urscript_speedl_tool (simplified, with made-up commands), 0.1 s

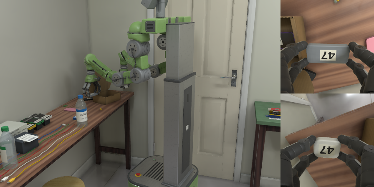R -139 625 2359, 0 100 0, -61 0 -80, 38, tips 19 -27 146, 18 27 146, -18 27 146, -18 -26 146. L -365 611 2098, 0 100 0, -63 -1 -77, 74, tips 19 46 147, 18 -44 147, -18 -44 147, -18 46 146. Base. Camera 704, 0 28 96, 100 1 0

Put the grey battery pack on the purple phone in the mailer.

right: speedl(in_tool([0.000, -0.003, 0.001, 0.00, 0.00, 0.00]), a=5)
right: rq_move(209)
right: set_thumb([0.000, 0.000, 0.000])
right: set_index([0.000, 0.000, 0.000])
right: set_middle([0.000, 0.000, 0.000])
right: set_ring([0.000, 0.000, 0.000])
left: speedl(in_tool([0.026, -0.242, -0.004, 0.01, 0.00, -0.04]), a=5)
left: rq_move(135)
left: set_thumb([0.000, 0.000, 0.000])
left: set_index([0.000, 0.000, 0.000])
left: set_middle([0.000, 0.000, 0.000])
left: set_ring([0.000, 0.000, 0.000])
set_base([0.000, 0.000, 0.00])
